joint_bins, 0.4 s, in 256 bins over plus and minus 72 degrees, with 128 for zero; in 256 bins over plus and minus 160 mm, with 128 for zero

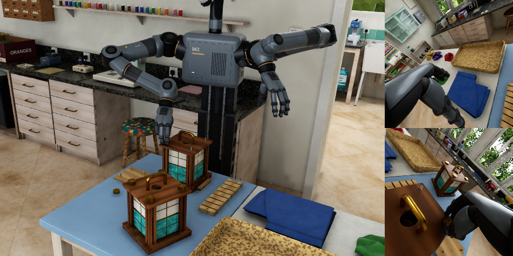R joints 61 62 -90 132 23 -68 92, 477 -67 202, 0 1 -100, 99 16 0, 20, tips 16 27 124, 25 66 125, 6 63 124, -13 42 57. L joints 47 110 -37 127 -104 81 -96, 451 337 390, 0 -1 -100, -71 -70 1, 96, tips 17 13 122, 29 -106 123, 6 -107 125, -18 -107 121. Torso joints 777. Base. Camera 1789 486 824, -88 -30 -37, -33 94 3

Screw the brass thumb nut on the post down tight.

150 142 112 122 167 191 44 73 128 125 127 128 131 128 128 132 128 128 128 128 128 128 128 128 129 128 127 255 128 128 128 128 128 128 128 128 128 128 128 128 126 128 128 128
